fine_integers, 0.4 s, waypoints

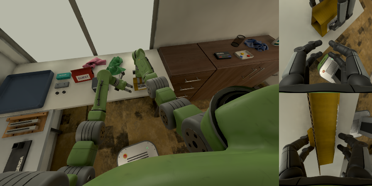R 616 -190 44, -17 2 -98, -98 12 17, 69, tips 18 -43 146, 18 42 146, -18 42 146, -18 -42 146. L 553 -80 88, 7 -54 -84, -75 -59 31, 16, tips 18 16 147, 18 -17 147, -18 -16 146, -18 16 147. Base. Head -18 58. Camera 100 -22 757, 50 -16 -85, -30 -95 0
61590,-18973,4431,20039,-22554,-1965,6870,1850,-4254,14646,1842,4216,14628,-1842,4249,14648,-1842,-4218,14620,55263,-8009,8849,24006,-10530,3972,1613,1847,1551,14692,1842,-1662,14687,-1842,-1584,14648,-1842,1588,14653,0,0,0,-3079,10179

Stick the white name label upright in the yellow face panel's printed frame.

62988,-20778,12687,20424,-23012,-992,6895,1850,-4274,14646,1842,4237,14626,-1842,4250,14646,-1842,-4240,14618,55273,-8003,8844,24010,-10531,3968,1682,1847,1560,14691,1842,-1650,14671,-1842,-1516,14652,-1842,1562,14650,-4,-2,0,-3077,10180
